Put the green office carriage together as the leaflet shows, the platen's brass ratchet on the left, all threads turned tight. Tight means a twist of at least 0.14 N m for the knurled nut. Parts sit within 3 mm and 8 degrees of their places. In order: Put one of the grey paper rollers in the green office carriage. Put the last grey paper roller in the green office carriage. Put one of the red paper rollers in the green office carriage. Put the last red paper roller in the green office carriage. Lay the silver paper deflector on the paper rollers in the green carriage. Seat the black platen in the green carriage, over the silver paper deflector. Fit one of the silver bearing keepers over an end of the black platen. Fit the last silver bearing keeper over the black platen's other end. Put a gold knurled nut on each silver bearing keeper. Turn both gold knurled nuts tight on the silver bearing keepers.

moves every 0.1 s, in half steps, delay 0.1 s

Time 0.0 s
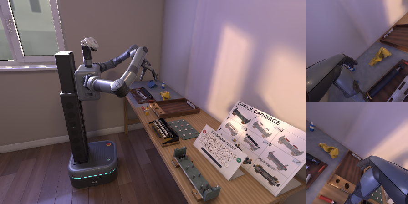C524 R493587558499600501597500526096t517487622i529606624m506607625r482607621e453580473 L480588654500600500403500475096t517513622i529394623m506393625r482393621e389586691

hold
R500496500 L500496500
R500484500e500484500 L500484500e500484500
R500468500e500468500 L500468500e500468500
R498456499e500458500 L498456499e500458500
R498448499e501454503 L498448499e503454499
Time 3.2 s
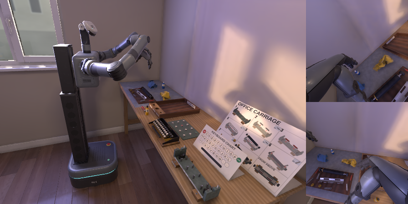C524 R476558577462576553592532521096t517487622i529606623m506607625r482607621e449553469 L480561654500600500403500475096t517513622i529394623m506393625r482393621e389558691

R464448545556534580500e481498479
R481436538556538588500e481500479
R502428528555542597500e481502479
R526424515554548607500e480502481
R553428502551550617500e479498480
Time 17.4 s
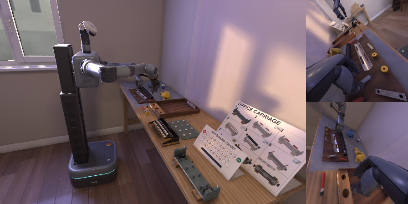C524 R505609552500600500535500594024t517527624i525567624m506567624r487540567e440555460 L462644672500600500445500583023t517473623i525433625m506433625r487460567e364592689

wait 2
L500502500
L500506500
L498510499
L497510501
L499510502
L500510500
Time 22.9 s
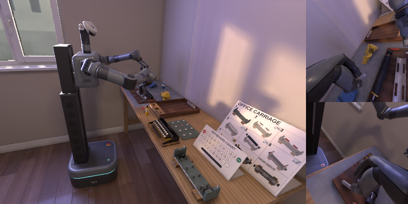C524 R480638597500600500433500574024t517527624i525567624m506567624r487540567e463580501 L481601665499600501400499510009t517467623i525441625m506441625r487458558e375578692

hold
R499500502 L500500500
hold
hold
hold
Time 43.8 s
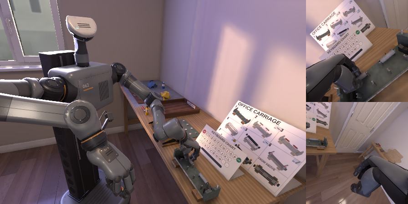C524 R481598325500600500585500448022t516527623i525566624m506566624r487540567e369538333 L551644399500600501405500468009t517467623i525441625m506441625r487458558e504600479

hold
R500500500 L500502500
L500502500
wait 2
Lt501496499i500502500m500502499
L498500499t500499500i500501500m500501500
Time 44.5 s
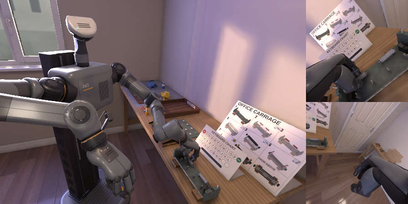C524 R481598325500600500585500448022t516527623i525566624m506566624r487540567e369538333 L551644400500600501405500468009t517467623i525440625m506441625r487458558e503600479

Lt500501500i500499500m500499500
L498500499t500502500i500498500m500498500
Lt500502500i500498500m500497500
L497496501t500503500i500497500m500497500
L500480500m500497500
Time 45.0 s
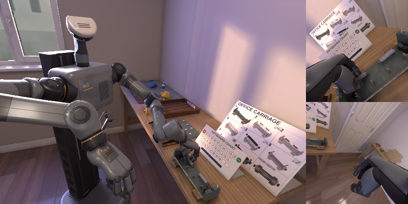C524 R481598325500600500585500448022t516527623i525566624m506566624r487540567e369538333 L551644399500600501405500469015t517469623i525438625m506438625r487458558e503600479

L500458500500502500500t500501500
L496428500500504500500t500501500i500498500m500498500r500501503
L488406501500510500500r500501505e520470510
L470404503500530500500r500501506e522472527
L449410504499550502500t500502500i500499499m500498499r500501505e519480543
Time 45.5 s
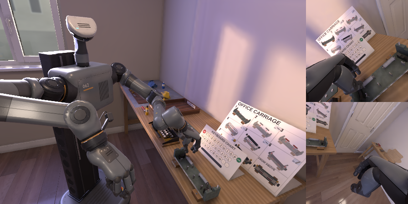C524 R481598325500600500585500448022t516527623i525566624m506566624r487540567e369538333 L548624399500600501402500480019t517471623i525435625m506435625r487459563e507594482

L437426505501560503500m500498499e515486550
L433442505501564503500m500499500r500500502e513488551
L431448504499568502500i500499500
L432448502499568502500
L436450504499562502500
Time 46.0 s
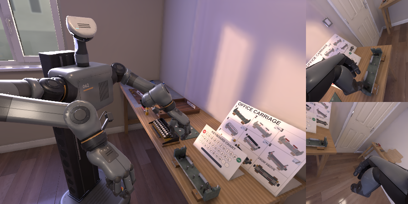C524 R481598325500600500585500448022t516527623i525566624m506566624r487540567e369538333 L529607401500600500408500540022t517473623i525434624m506434625r487460566e510591496

L443456503499556502500
L455466500499544502500
L470478501501528503500
L487490500502514501500
L497498501500504500500
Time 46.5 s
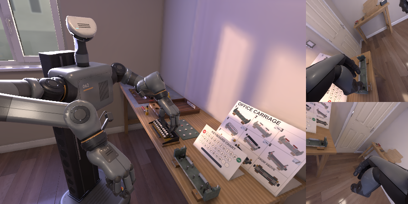C524 R481598325500600500585500448022t516527623i525566624m506566624r487540567e369538333 L519599402500600500428500569022t517473623i525434624m506434625r487460566e511590500

L500500500
hold
hold
hold
B497500497
B490500487
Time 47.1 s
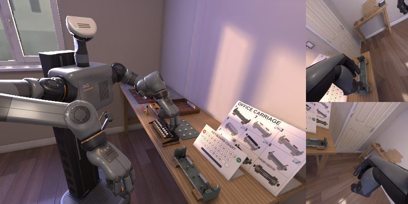C524 R481598325500600500585500448022t516527623i525566624m506566624r487540567e369538333 L519599401500600500428500569022t517473623i525434624m506434625r487460566e511590500

B479501473
R491496500 L493496501 B467501459
B457502449
L490494502 B450503441
R496498504 B445503433
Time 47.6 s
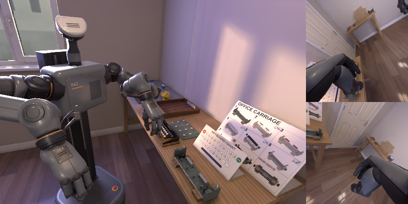C524 R441598323500600500575500434022t516527623i525566624m506566624r487540567e332538350 L491599392500600500440500580022t517473623i525434624m506434625r487460566e500590491

R496498503 L499500502 B441504431
R499498502 B439504428
B441504429
B445504434
B449503440
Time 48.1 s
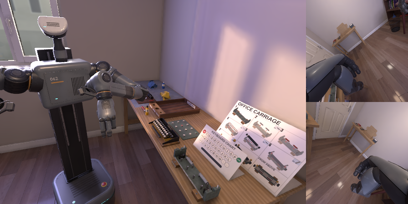C524 R375598336500600500555500416022t516527623i525566624m506566624r487540567e279538392 L443598388501600500464500593022t517473623i525434624m506434625r487460566e479590480

R507502499 B455502449
B464502460
L504500500 B475501470
R504502496 B487501484
R510504494 L509504496 B495501498
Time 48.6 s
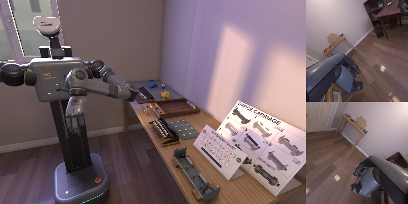C524 R345597350500600500542499409022t516527623i525566624m506566624r487540567e257538417 L418598393501600500478500597022t517473623i525434624m506434625r487460566e467590478

B495501508
B488500518
R497496505 B480500528
L495494511 B473500539
R498494508 B467499550
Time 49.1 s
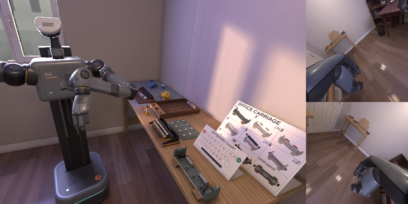C524 R352598356500600500549500413022t516527623i525566624m506566624r487540567e258538418 L422599404500600500471500596022t517473623i525434624m506434625r487460566e464590494

R504500502 B461498562
B457497569
R501498503 L503498504 B454497572
B449496576
B447496580
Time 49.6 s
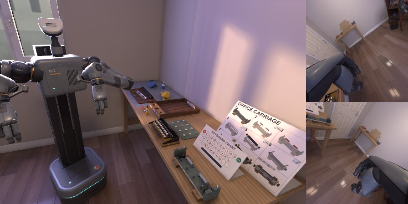C524 R374598381500600500569500427022t516527623i525566624m506566624r487540567e268539417 L431599445500600500448500586022t517473623i525434624m506434625r487460566e448590542

B445495581
R500500500 B445495581
B446495579
L498500499 B447495576
B448495573
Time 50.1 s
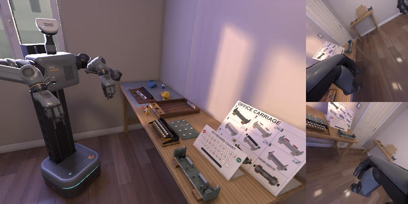C524 R392598418500600500587500452022t516527623i525566624m506566624r487540567e279539420 L426599496500600500425500566022t517473623i525434624m506434625r487460566e413590594

B451496568
B456496560
B461497553
L503502495 B466497546
R502502496 B472498537
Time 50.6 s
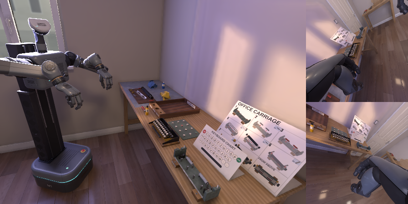C524 R396598447500600500596500472022t516527623i525566624m506566624r487540567e286539424 L412598531500600500412500548022t517473623i525434624m506434625r487460566e382590621

B478498528
R499500497 L501500498 B485498518
R502502496 B492499510
R502504496 L503502495 B501499504
B510499508
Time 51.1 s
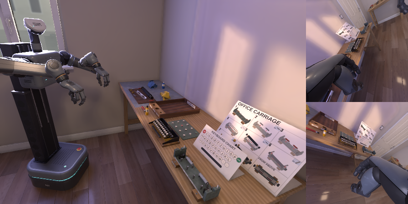C524 R394598457500600500598500479022t516527623i525566624m506566624r487540567e287538426 L404598541500600500409500541022t517473623i525434624m506434625r487460566e365590631

B518499518
R506502501 L505504503 B527500531
B536501541
R506500505 L505502507 B544501548
B550502552
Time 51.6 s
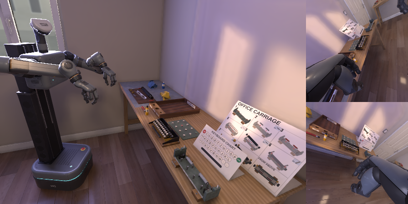C524 R419598466500600500599500488022t516527623i525566624m506566624r487540567e314538426 L422598552500600500405500533022t517473623i525434624m506434625r487460566e374590638

B556503557
B562504561
B565505562
B567505563
B568505562
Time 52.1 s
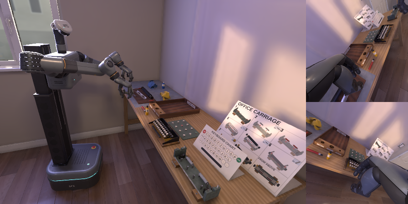C524 R468598498500600500600500509022t516527623i525566624m506566624r487540567e374539436 L453599582500600500401500512022t517473623i525434624m506434625r487460566e387590656

B569505560
B567505558
B563505554
B559505549
B553504543
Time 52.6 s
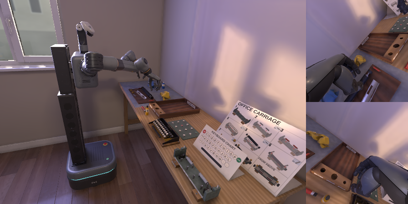C524 R512598541500600500595500531022t516527623i525566624m506566624r487540567e434539461 L478599620500600500401500490022t517473623i525434624m506434625r487460566e398590677

B547503536
B540503530
B532502524
L497498496 B523502517
R496498496 B514502509
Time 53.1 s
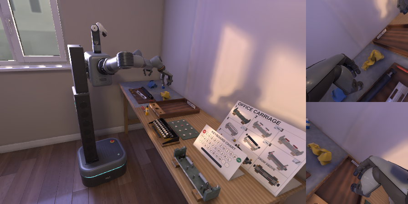C524 R531598568500600500591501542022t516527623i525566624m506566624r487540567e461539477 L489599642500600500402500478022t517473623i525434624m506434625r487460566e402590689

hold
hold
hold
L498498499
R501500503
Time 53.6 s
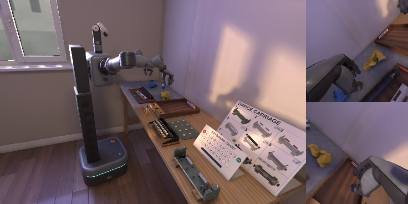C524 R532598569500600500591500542022t516527623i525566624m506566624r487540567e464538480 L490598642500600500402500478022t517473623i525434624m506434625r487460566e404590690

hold
hold
hold
hold
hold
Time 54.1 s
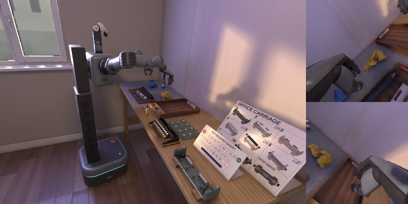C524 R533598569500600500590500543022t516527623i525566624m506566624r487540567e465538480 L490598643500600500403500477022t517473623i525434624m506434625r487460566e403590690

L503508490500510500500 B500500500
L505516476500522500500
L509526460500536500500
L512536445500550500500
L515542434500560500500
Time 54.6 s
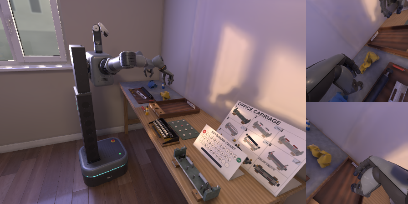C524 R533598570500600500590500543022t516527623i525566624m506566624r487540567e465538480 L491604635500600501400500504022t517473623i525434624m506434625r487460566e403592689

L517544430498562499500
L518546428498564499500
L516548428499566502500
L516548428499566502500
L516546428498566499500
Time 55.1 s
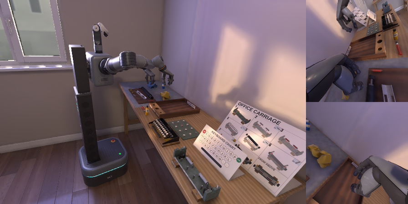C524 R533598570500600500590500543022t516527623i525566624m506566624r487540567e465538480 L496617615499600501421499561022t517473623i525434624m506434625r487460566e411594683

L516550428498566499500
L514556431498562499500
L511570447498548499500
L507584463500534500500
L504572484500516500500
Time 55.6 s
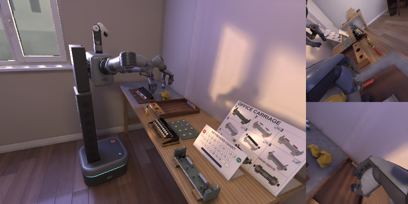C524 R533598569500600500590500543022t516527623i525566624m506566624r487540567e465538480 L499635599499600500460499592022t517473623i525434624m506434625r487460566e420596672

L501546498
L499524502
hold
L500500500
hold
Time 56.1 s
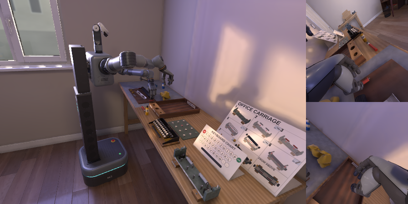C524 R533598570500600500590500543022t516527623i525566624m506566624r487540567e465538480 L500642598500600500462500592022t517473623i525434624m506434625r487460566e420598671

hold
hold
L497502501
L497506501501500498500
L500510500
L500512500499500497500
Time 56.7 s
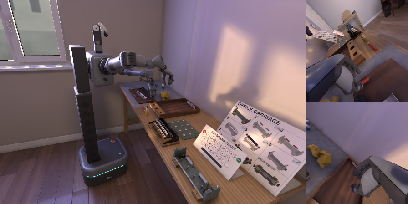C524 R533598570500600500590500543022t516527623i525566624m506566624r487540567e465538480 L499643598501600500461500592022t517473623i525434624m506434625r487460566e419599671

L499512502500500496500
L499510502
L499510502
L500512500
L500512500501500498500
